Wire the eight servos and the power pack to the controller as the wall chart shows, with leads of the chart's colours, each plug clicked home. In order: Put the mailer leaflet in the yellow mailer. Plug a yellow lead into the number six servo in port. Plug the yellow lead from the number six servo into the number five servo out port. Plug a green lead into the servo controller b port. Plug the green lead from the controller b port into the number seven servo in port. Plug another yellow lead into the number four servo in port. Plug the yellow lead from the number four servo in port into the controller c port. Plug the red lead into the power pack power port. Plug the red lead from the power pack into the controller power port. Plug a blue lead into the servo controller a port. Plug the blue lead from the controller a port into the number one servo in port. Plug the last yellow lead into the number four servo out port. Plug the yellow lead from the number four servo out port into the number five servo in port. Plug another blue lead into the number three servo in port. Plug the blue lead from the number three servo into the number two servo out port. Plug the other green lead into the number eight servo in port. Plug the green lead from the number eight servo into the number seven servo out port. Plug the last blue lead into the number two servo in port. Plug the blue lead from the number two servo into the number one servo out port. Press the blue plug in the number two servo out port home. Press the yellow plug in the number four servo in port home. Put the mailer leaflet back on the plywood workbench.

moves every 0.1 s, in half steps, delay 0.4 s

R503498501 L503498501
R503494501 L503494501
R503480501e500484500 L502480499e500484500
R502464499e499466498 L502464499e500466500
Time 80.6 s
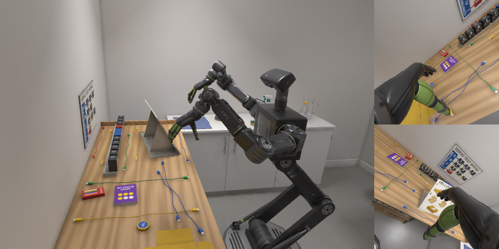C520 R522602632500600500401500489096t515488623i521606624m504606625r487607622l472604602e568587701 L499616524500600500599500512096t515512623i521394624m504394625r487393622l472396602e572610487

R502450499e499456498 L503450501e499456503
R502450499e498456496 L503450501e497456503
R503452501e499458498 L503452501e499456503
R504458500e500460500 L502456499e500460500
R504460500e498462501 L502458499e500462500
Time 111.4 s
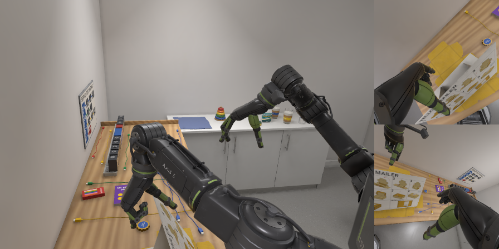C520 R541579436500600500406500534081t515488623i517605624m505563613r488572618l474583609e612564478 L478612390548587504587452506071t515512623i515395624m506456575r490460567l479461560e528576335

Rt500502501i500496501m500500499r500500495l501500496
Rt500512502i500483502r500500498l501500498
R501498497t500512501i500483501
R497498497t500513500i500487500
R495498498t500508500i500489500
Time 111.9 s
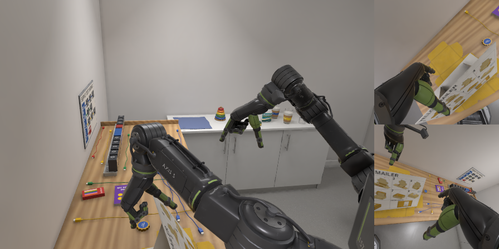C520 R541579436500600500406500534072t515488623i515605624m506544575r490540568l478539561e612564478 L478612390548587504587452506071t515512623i515395624m506456575r490460567l479461560e528576335

R491498500496502500500i500487500
R490500502490504502500t500503498i500487500
R486504504482508504500t500509500i500488500
R485508507476510505500t500511500i500495500
R482510508471512505500t500511500i500495500
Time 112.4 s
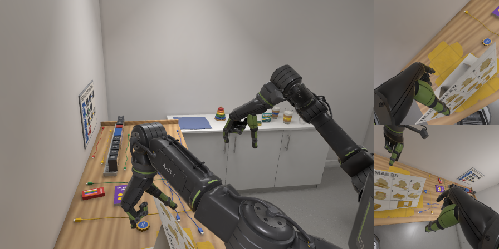C520 R540579436500600499406500534044t515504625i515583625m506544575r490540566l479539560e612565478 L478612390548587504587452506071t515512623i515395624m506456575r490460567l479461560e528576335

R480510509470514507500t500510500i500496500
R478512510468514508500t500510500
R476512511468514508500t500501500
R475512512468514506500t501512497i502486496m500500498r500501498l500500499
R474512510468514506500t500505500i500499500m500500499r500501500l500501500
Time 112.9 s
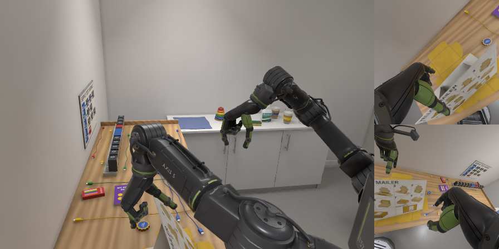C520 R535581438496598479409505541026t515516625i515570625m506544575r490540566l479539560e613570481 L478612390548587504587452506071t515512623i515395624m506456575r490460567l479461560e528576335

R474512510468514506500t500513497i501490497m500500499r500500499l500500499
R475512512469516505500t499497501i498507502
R475512514469516505500t499498501m500500501r500500501l500500501
R476512511468514508500r500500501
R477512513468514508500i500503500
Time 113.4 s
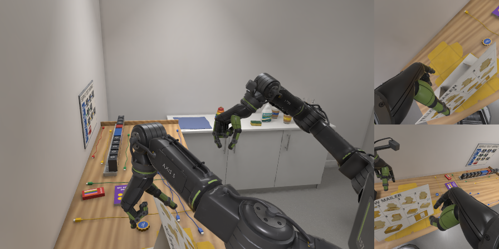C520 R528584441487588455414512549009t516527623i517560624m506544573r490540565l479539559e615576484 L478612390548587504587452506071t515512623i515395624m506456575r490460567l479461560e528576335

R477512513468516506500e512522508
R477514513468516506500e511518506
R477514513469514505500
R478514515469514505500
R478512515468514506500
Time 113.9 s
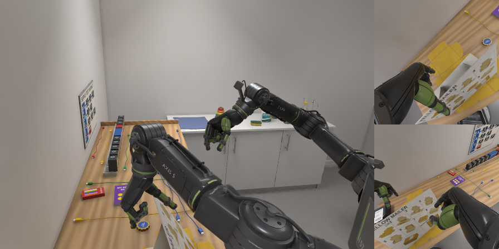C520 R520588444473568432421524556013t515527625i515566625m506544574r490540566l478539560e619585487 L478612390548587504587452506071t515512623i515395624m506456575r490460567l479461560e528576335

R480512514468516506500
R480512514467516504500
R482514513468514506500
R482514513468514506500
R482514513468514506500
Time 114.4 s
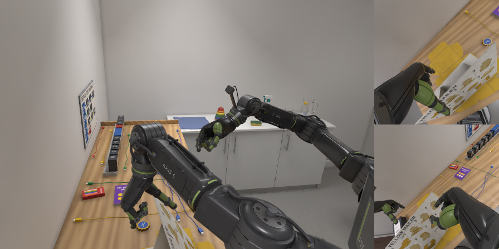C520 R514591448462547420426536557014t515527625i515567625m506544574r490540566l478539560e621589488 L478612390548587504587452506071t515512623i515395624m506456575r490460567l479461560e528576335

R483512515468514506500
R483514517469514504500
R485514516469516504500
R484514514468516506500
R486514513468514506500
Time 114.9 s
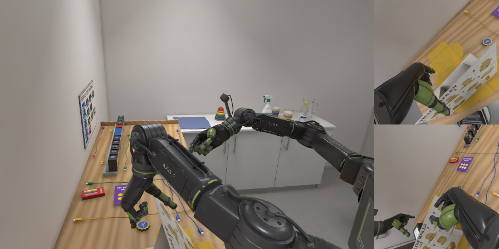C520 R507594453448516416432551552014t515527625i515567625m506544574r490540566l478539560e623596489 L478612390548587504587452506071t515512623i515395624m506456575r490460567l479461560e528576335

R487512515468514506500
R487512515468514506500
R489514514468514506500
R491514513469514505500
R492514515469514505500
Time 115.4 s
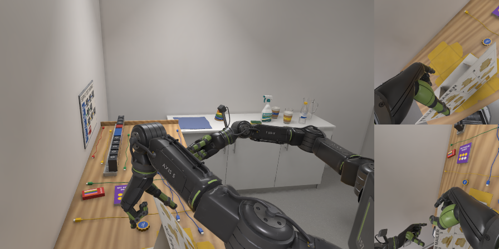C520 R502598458437489423436563544014t515527625i515567625m506544574r490540566l478539560e624601489 L478612390548587504587452506071t515512623i515395624m506456575r490460567l479461560e528576335

R492514515469514505500
R493514514469514505500
R495514513468514506500
R497516512468514508500
R498516514468514508500
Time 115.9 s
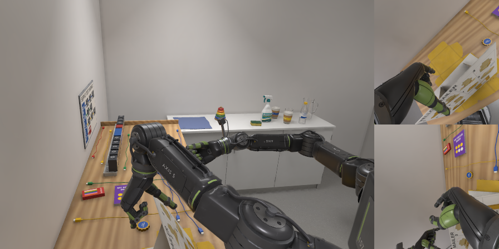C520 R498601463430467437437570533014t515527625i515567625m506544574r490540566l478539560e624605489 L478612390548587504587452506071t515512623i515395624m506456575r490460567l479461560e528576335

R498516514470514507500
R499514512471514505500
R500510509477512502500
R501506506483510501500
R502502504490506502500
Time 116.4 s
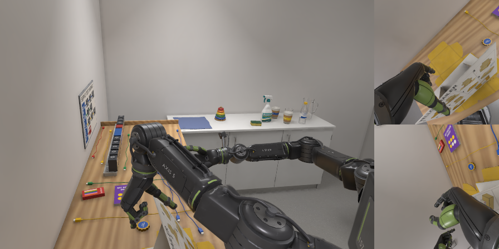C520 R496605468426447459436574520014t515527625i515567625m506544574r490540566l478539560e624612488 L478612390548587504587452506071t515512623i515395624m506456575r490460567l479461560e528576335

hold
R500496500
hold
hold
R503498497
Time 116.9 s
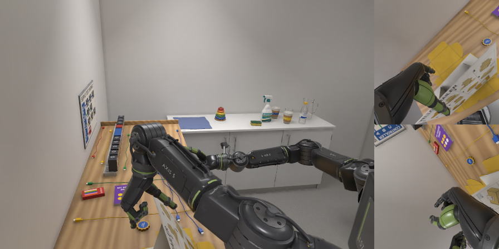C520 R496608473424438478435575511014t515527625i515567625m506544574r490540566l478539560e624614487 L478612390548587504587452506071t515512623i515395624m506456575r490460567l479461560e528576335

hold
hold
B501497501
B502492503
L504498498 B504486505
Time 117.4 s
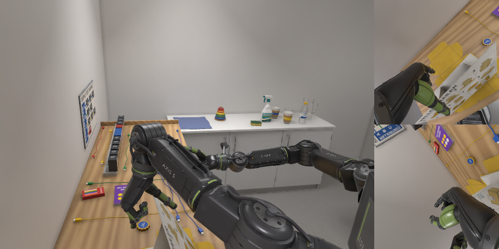C520 R496608473424438478435575511014t515527625i515567625m506544574r490540566l478539560e623614487 L478612390548587504587452506071t515512623i515395624m506456575r490460567l479461560e528576335

B506481507
B507475508
B509471510
B510466512
B511462514
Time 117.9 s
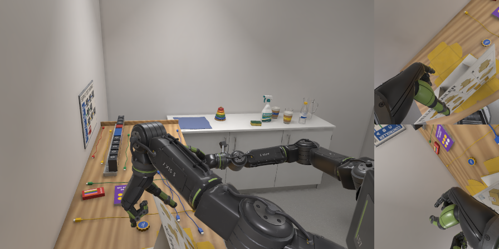C520 R495608475425439477435575511014t515527625i515567625m506544574r490540566l478539560e623614490 L478611392548587505587452507071t515512623i515395624m506456575r490460567l479461560e528576337

B513458515
B514455516
B515451517
B516448519
B517445520
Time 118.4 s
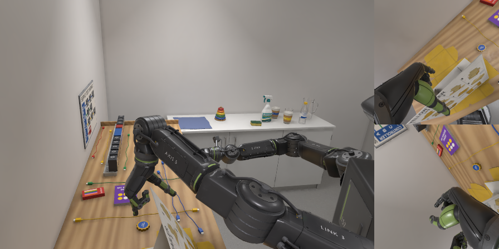C520 R490608490426438473435575508014t515527625i515567625m506544574r490540566l478539560e616614512 L477611405548587507587452512071t515512623i515395624m506456575r490460567l479461560e530576354

B518442520
B519440521
B519439522
B519438522
B519437522
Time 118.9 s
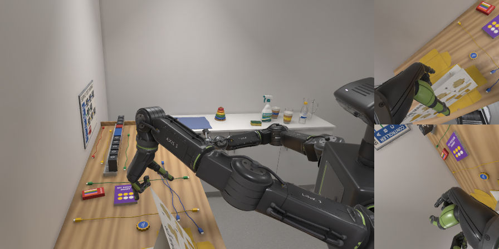C520 R481608510428439468434575503014t515527625i515567625m506544574r490540566l478539560e606614541 L474611425547587510586452518071t515512623i515395624m506456575r490460567l479461560e531576377

B520436523
B520437523
B519438522
B519439521
B519440521
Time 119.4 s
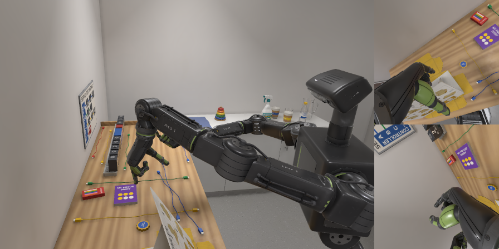C520 R471608530431438463434575498014t515527625i515567625m506544574r490540566l478539560e594614567 L470611445546587514584452524071t515512623i515395624m506456575r490460567l479461560e530576398

B518442521
B517445520
B516447519
B515450518
B514454516
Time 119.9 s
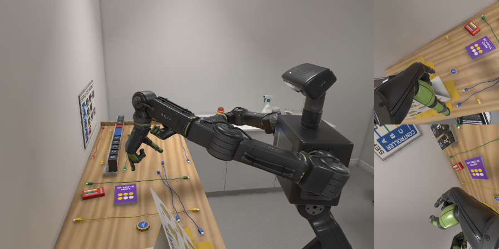C520 R456608553434438457435575492014t515527625i515567625m506544574r490540566l478539560e574614604 L463611468545587518582452532071t515512623i515395624m506456575r490460567l479461560e527576430

B513458515
B512462514
B510466512
B509470510
B507475509
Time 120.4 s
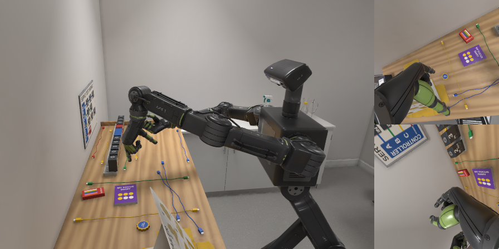C520 R445608568437438453435575488014t515527625i515567625m506544574r490540566l478539560e561614623 L457611484544588520580452536071t515512623i515395624m506456575r490460567l479461560e524576447

B506480507
B504486505
B503491503
hold
B500497501
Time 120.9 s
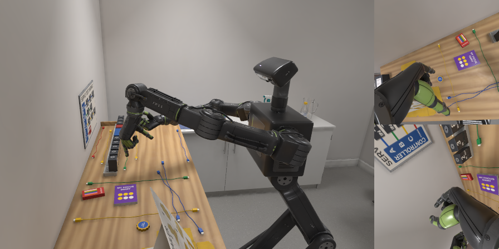C520 R437608577439438450436575486014t515527625i515567625m506544574r490540566l478539560e550614639 L453611494543587522578452540071t515512623i515395624m506456575r490460567l479461560e520576460

B499494502
B499488504
B498483506
B498478508
B498473510
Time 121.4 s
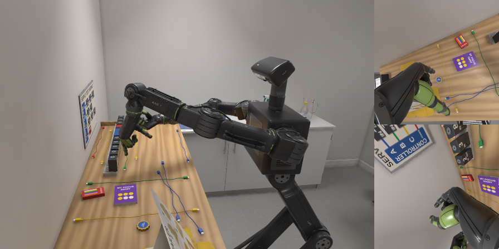C520 R436607579439439449436575485014t515527625i515567625m506544574r490540566l478539560e547614643 L452611495543587523578451540071t515512623i515395624m506456575r490460567l479461560e520576465

B497468511
B497464513
B497460514
B496456515
B496452516
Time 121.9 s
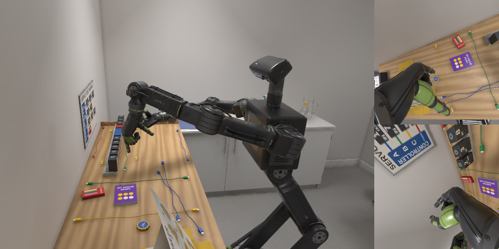C520 R434608587441439448437575483014t515527625i515567625m506544574r490540566l478539560e544614654 L453612504542587524576452543071t515512623i515395624m506456575r490460567l479461560e522576475

B496449518
B496446519
B495443520
B495441521
B495440521
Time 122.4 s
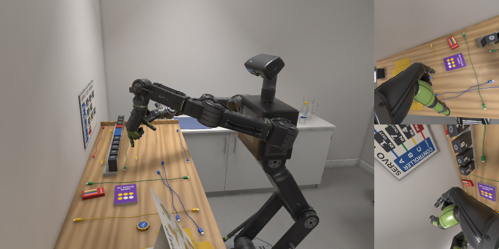C520 R431608600444438445437575480014t515527625i515567625m506544574r490540566l478539560e538614670 L455611518541587526574452547071t515512623i515395624m506456575r490460567l479461560e524576490

B495438521
B495437522
B495437522
B495437522
B495437522
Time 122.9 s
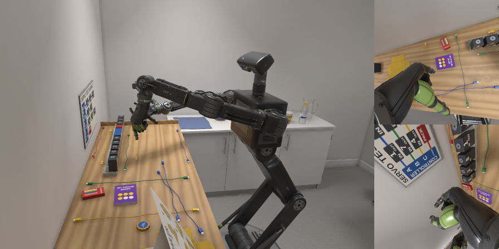C520 R425608620449438440439575475014t515527625i515567625m506544574r490540566l478539560e525614701 L455611540538587529570452553071t515512623i515395624m506456575r490460567l479461560e527576521

B495438522
B495439521
B496441521
B496443520
B496445519
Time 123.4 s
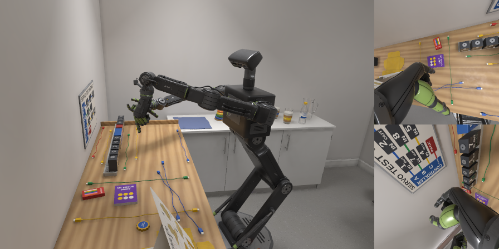C520 R418608637453438437441575470014t515527625i515567625m506544574r490540566l478539560e513614723 L454611560536587532566452558071t515512623i515395624m506456575r490460567l479461560e527576543

B496448518
B496452517
B496455516
B496459515
B497463513
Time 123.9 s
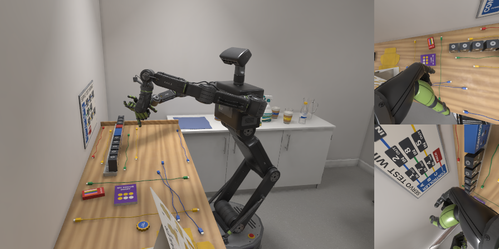C520 R409608654458438433444575466014t515527625i515567625m506544574r490540566l478539560e497614747 L451611580534587535561452563071t515512623i515395624m506456575r490460567l479461560e525576569

B497468511
B497472510
B498477508
B499481506
B499487504
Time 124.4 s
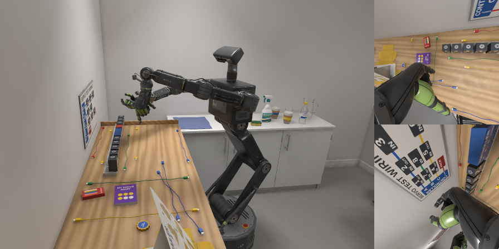C520 R402608667462438431446575462014t515527625i515567625m506544574r490540566l478539560e483614766 L448611595532588537557452566071t515512623i515395624m506456575r490460567l479461560e523576590

B499492503
hold
hold
hold
hold
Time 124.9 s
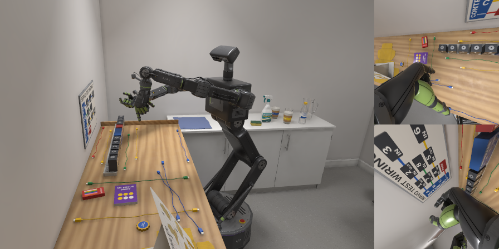C520 R399608671464438430447575461014t515527625i515567625m506544574r490540566l478539560e478614773 L447611600531588537556452567071t515512623i515395624m506456575r490460567l479461560e521576597

hold
hold
hold
hold
hold
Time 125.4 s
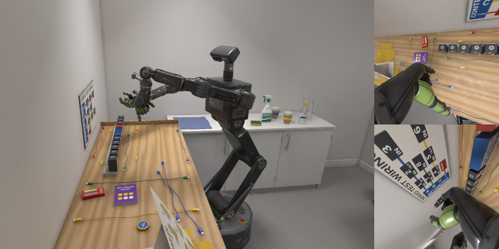C520 R399608671464439430447575461014t515527625i515567625m506544574r490540566l478539560e478614773 L447611600531587537556452567071t515512623i515395624m506456575r490460567l479461560e521576598

R502500499497502499500
R500502500492504497500
R499508503486508493500
R495512504481512491500
R493514503474514488500
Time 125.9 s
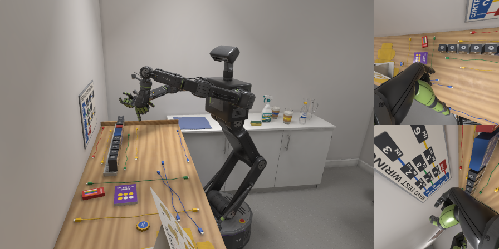C520 R399608671463438430447575461014t515527625i515567625m506544574r490540566l478539560e478614773 L447611600531587537556452567071t515512623i515395624m506456575r490460567l479461560e521576598

R491518504471516485500
R492520506470516483500
R493520510470516483500
R496520515470518483500
R498520519471518485500
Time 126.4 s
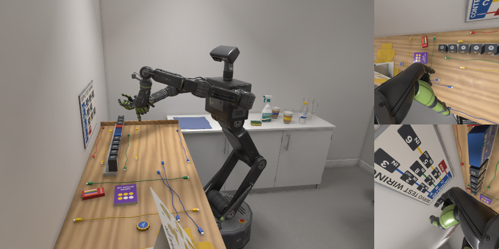C520 R397611673452431446449573454014t515527625i515567625m506544574r490540566l478539560e478619771 L447611600531587537556452567071t515512623i515395624m506456575r490460567l479461560e521576598

R500520524469516486500
R500522529469516486500
R501522530469516486500
R504522531469516486500
R504524531469518486500
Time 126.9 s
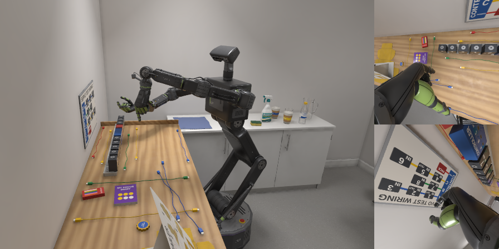C520 R393618679433429477452564441014t515527625i515567625m506544574r490540566l478539560e479628767 L447611600531587537556452567071t515512623i515395624m506456575r490460567l479461560e521576598

R504522531469518486500
R505524531468518488500
R506524532468518488500
R506524532468518488500e505516491
R506524532468518488500
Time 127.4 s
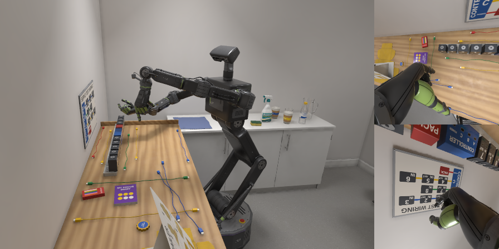C520 R393625688423436505450554432014t515527625i515567625m506544574r490540566l478539560e481633766 L447611600531587537556452567071t515512623i515395624m506456575r490460567l479461560e521576598

R508524532468518488500
R508524532468516488500
R508524532468518488500
R510526531469520490500
R512526530469520490500
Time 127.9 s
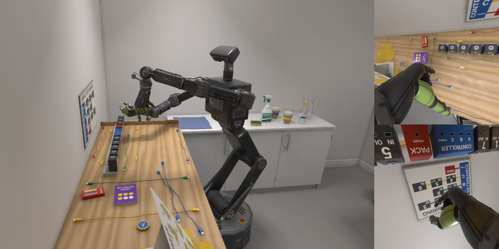C520 R393633698420451535444539427014t515527625i515567625m506544574r490540566l478539560e483639764 L447611600531587537556452567071t515512623i515395624m506456575r490460567l479461560e521576598

R510526531469520490500
R510526531469518490500
R512526530470518492500
R512526530470520492500
R513526529469520490500
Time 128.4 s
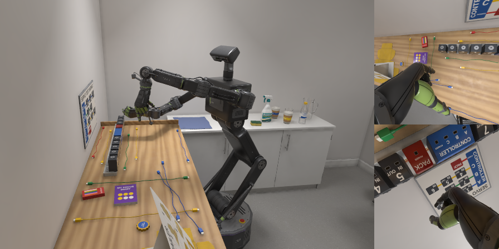C520 R395641708424474560435523428014t515527625i515567625m506544574r490540566l478539560e485644762 L447611600531587537556452567071t515512623i515395624m506456575r490460567l479461560e521576598

R514526526469520490500
R514524526470522492500
R514526526472522491500
R514526526472522491500
R514526526471522494500
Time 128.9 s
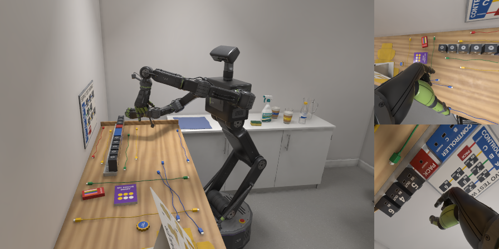C520 R398651717435500576424510435014t515527625i515567625m506544574r490540566l478539560e488649760 L447611600531587537556452567071t515512623i515395624m506456575r490460567l479461560e521576598

R516528526471522494500
R516526526472522493500e506508493
R517524523472522491500e503508492
R519524522472524493500e506510489
R521528521472524493500
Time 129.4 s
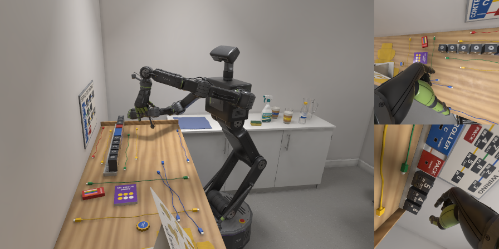C520 R403661725454529584412499452014t515527625i515567625m506544574r490540566l478539560e491653757 L447611600531587537556452567071t515512623i515395624m506456575r490460567l479461560e521576598

R518530520473524495500 L504498500
R516536519473522495500
R513544518479516497500
R509546514486512498500
R506538508493508499500
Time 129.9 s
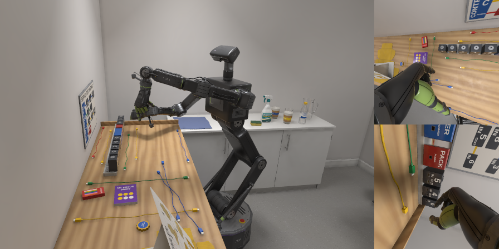C520 R408670731475554580404496473014t515527625i515567625m506544574r490540566l478539560e494656755 L447611600531587537556452567071t515512623i515395624m506456575r490460567l479461560e521575598

R503526505
R503512501498500501500
hold
hold
hold
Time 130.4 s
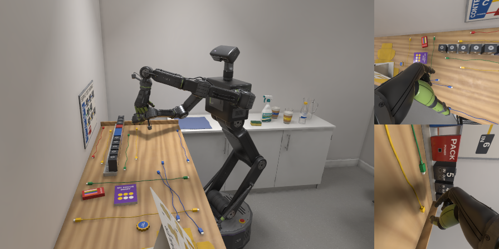C520 R410681735484564575401495484014t515527625i515567625m506544574r490540566l478539560e497659754 L447611600531587537556452567071t515512623i515395624m506456575r490460567l479461560e521576598

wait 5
R504494500
hold
hold
hold
R502496499
hold
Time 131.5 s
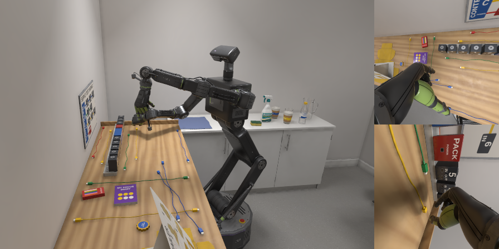C520 R410682735484564575402495483014t515527625i515567625m506544574r490540566l478539560e498659754 L447611600531587537556452567071t515512623i515395624m506456575r490460567l479461560e521576598

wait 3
Re492492506
Re482480519
Re478472524
R503498501e477470522
Re484478514
hold
hold
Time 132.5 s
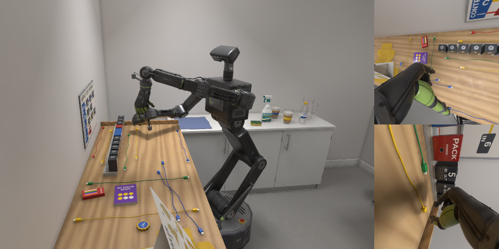C520 R410682735484564575402495483014t515527625i515567625m506544574r490540566l478539560e496657756 L447612600531587537556452567071t515512623i515395624m506456575r490460567l479461560e521576598

hold
hold
hold
hold
hold
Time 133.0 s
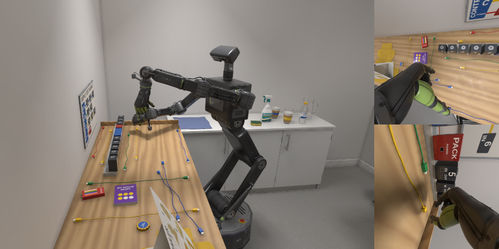C520 R410682735484564575402495483014t515527625i515567625m506544574r490540566l478539560e493653760 L447611600531587537556452567071t515512623i515395624m506456575r490460567l479461560e521576598

hold
R502500499
R501504502
R498512505500502500500
R496518506
R495522504501502502500
R497522503
R499520503500502500500
R500516500
R502510499
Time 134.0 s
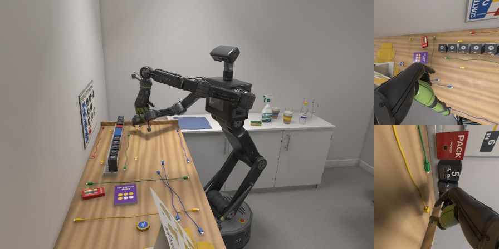C520 R409685736485564575401495484014t515527625i515567625m506544574r490540566l478539560e493654759 L447611600531587537556452567071t515512623i515395624m506456575r490460567l479461560e521576598

R504504498
R503500501
hold
R503498501t501500500
Rt501506500i500496500
